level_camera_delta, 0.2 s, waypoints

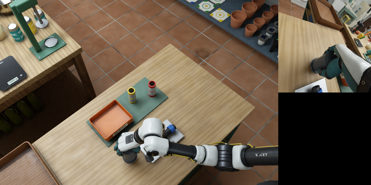R -99 1074 373, 0 100 0, -100 0 -5, 46, tips 15 17 124, 21 77 125, 4 78 126, -13 69 121, -27 72 110. Base. Camera 2012, -4 84 53, 100 5 0

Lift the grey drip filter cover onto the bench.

R500513501500502500485t502533491i499480496m501486496r501497499l500500500 B500500500
